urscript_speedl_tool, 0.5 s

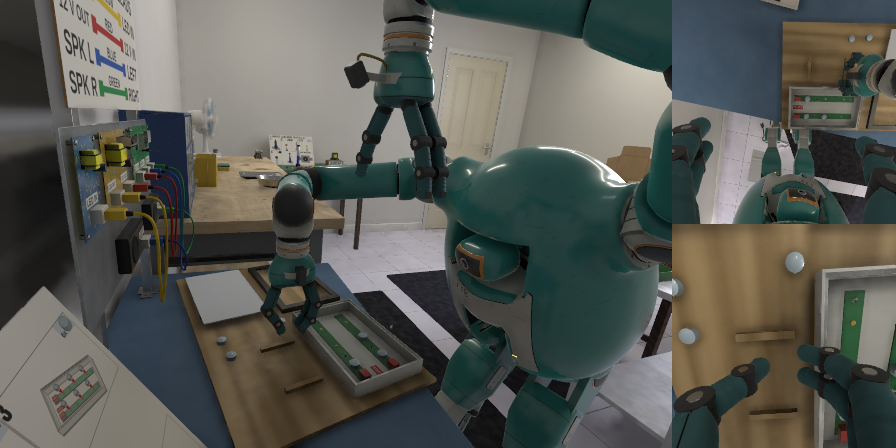R -61 380 599, 2 100 1, 86 -2 51, 24, tips 0 -21 146, 12 20 147, -12 20 146. L 80 63 466, 0 100 0, -48 0 88, 126, tips 0 75 145, 12 -74 147, -12 -74 147. Base. Camera 445, 2 28 96, 100 -7 0

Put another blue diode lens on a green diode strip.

speedl(in_tool([0.036, -0.183, 0.012, 0.00, 0.00, 0.00]), a=5) # right
rq_move(206) # right
set_thumb([0.000, 0.000, 0.000]) # right
set_index([0.000, 0.000, 0.000]) # right
set_middle([0.000, 0.000, 0.000]) # right
speedl(in_tool([0.000, 0.000, 0.000, 0.00, 0.00, 0.00]), a=5) # left
rq_move(0) # left
set_thumb([0.000, 0.000, 0.000]) # left
set_index([0.000, 0.000, 0.000]) # left
set_middle([0.000, 0.000, 0.000]) # left
set_base([0.000, 0.000, 0.000])
